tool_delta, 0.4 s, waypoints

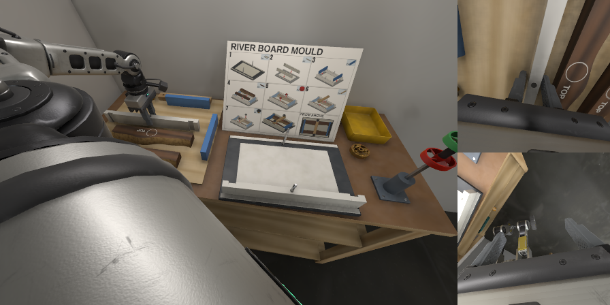R 433 226 -43, 0 100 0, 70 0 -71, 110. L -297 445 514, 0 100 0, -15 0 -99, 28. Base. Head 45 52. Camera 487, 0 79 62, 100 0 0

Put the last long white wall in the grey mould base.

R500501500 L500500500500500500472 B500500500
